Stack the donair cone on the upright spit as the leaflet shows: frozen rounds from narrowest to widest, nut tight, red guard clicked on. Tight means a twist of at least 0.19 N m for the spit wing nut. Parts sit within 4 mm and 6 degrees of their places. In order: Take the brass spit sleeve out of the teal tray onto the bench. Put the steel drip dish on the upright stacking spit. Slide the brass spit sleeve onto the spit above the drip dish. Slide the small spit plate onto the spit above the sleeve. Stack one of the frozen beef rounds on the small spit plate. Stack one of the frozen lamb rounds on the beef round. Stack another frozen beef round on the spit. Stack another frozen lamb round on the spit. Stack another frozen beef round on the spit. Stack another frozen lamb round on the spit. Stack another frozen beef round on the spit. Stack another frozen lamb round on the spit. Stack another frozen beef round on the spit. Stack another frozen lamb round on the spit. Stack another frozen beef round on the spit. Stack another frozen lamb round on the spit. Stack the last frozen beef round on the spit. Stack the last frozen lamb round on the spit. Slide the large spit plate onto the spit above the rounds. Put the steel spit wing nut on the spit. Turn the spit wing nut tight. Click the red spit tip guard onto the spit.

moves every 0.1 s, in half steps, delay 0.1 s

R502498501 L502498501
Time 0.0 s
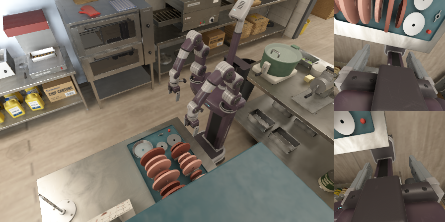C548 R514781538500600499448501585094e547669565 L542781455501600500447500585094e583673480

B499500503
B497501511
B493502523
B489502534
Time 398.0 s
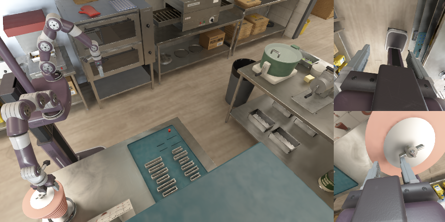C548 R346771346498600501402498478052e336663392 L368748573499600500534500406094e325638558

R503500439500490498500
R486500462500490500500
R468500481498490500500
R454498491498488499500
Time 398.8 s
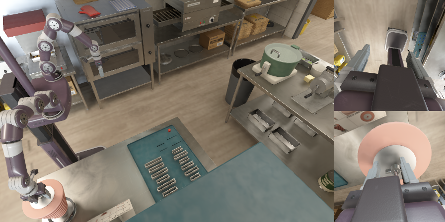C548 R338772336499600500407499462051e332669387 L368748573499600500534500406094e325639558

R481496569500488500500
R502494547500490500500
R524498535500490502500
R540500527500490502500
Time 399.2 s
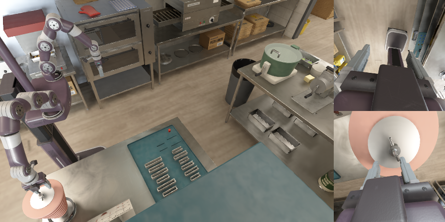C548 R336771350499600499411499454052e331661393 L368748573499600500534500406094e325639558

R539500515502490500500
R535500499502490500500
R537498468500488500500
R539498442500488498500
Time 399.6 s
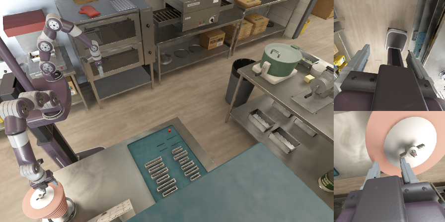C548 R344772349498600500415499447052e336663392 L368748573499600500534500406094e325638558

R523500445500490498500
R502502460500490498500
R476500471500488500500
R459498476498488500500
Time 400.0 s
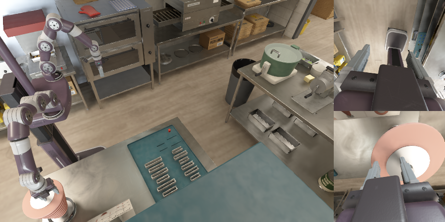C548 R346772338499600501420500440051e336669388 L369748573499600500534500406094e325639558

R456496489498490499500
R458496505498490499500
R451498533500490500500
R445498558500490500500
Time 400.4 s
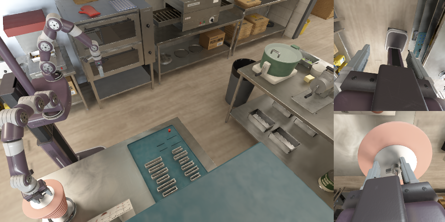C548 R337772339500600500425500434051e330667388 L369748573499600500534500406094e325639558

R460496560500490502500
R485496547500488502500
R510498541502488501500
R529500540502490500500
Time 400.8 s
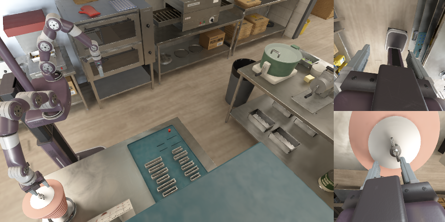C548 R332772350499600500431499427052e329661392 L368748573499600500534500406094e325639558

R534498528500490500500
R534498510500490500500
R547498482502490500500
R557500458502488500500
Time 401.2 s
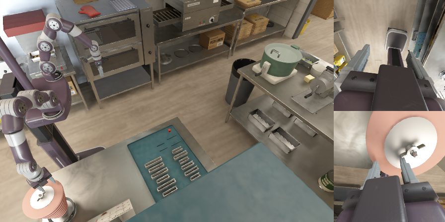C548 R339772353499600500436499423052e332660394 L368748573499600500534500406094e325638558

R540500457500488500500
R514502465500490498500
R487500466498490499500
R470498464498488499500
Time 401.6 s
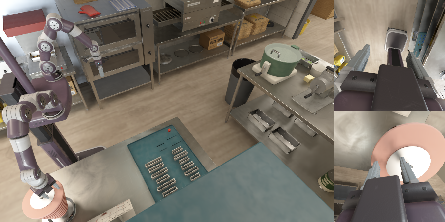C548 R346773342499600500444500417051e336666390 L369748573499600500534500406094e325639558

R462498475500488500500
R458498490500490500500
R442498515498490500500
R429496537498490500500
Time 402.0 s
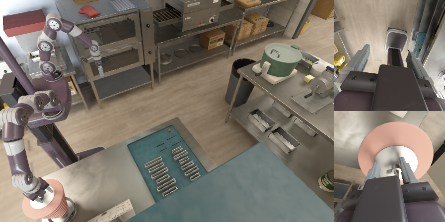C548 R337773340500600500451500413051e330667389 L369748573499600500534500406094e325639558

R443496544500490500500
R469496541500490500500
R497498544502490501500
R514498548502490501500
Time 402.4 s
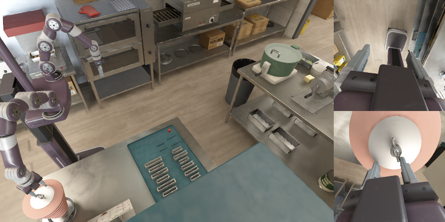C548 R329772349500600499458499409052e326661392 L368747573499600500534500406094e325639558

R524498537500490502500
R530498521500488500500
R551500497502488500500
R567500481502490500500
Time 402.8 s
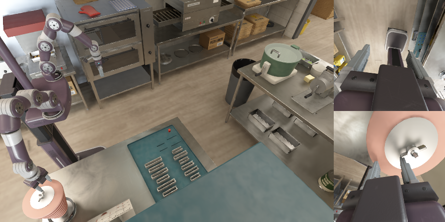C548 R337772353499600500466500406052e331660394 L368748573499600500534500406094e325638558

R553500472500490500500
R526500471500488498500
R501500465500488498500
R485498458500490498500
